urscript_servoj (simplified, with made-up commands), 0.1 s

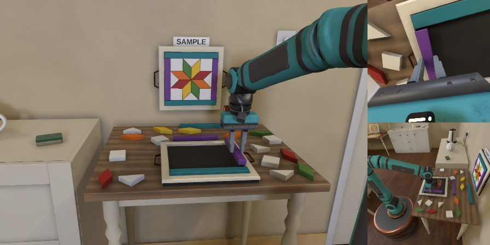R joints 10 -6 117 0 69 8, 564 -93 62, 0 0 -100, 32 95 0, 24. Base. Camera -121 414 424, 86 -39 -31, -41 -91 1
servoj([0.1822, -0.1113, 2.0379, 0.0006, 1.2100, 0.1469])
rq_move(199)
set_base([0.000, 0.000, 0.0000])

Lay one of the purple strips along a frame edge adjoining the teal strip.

servoj([0.1819, -0.1088, 2.0469, 0.0002, 1.1981, 0.1474])
rq_move(252)
set_base([0.000, 0.000, 0.0001])
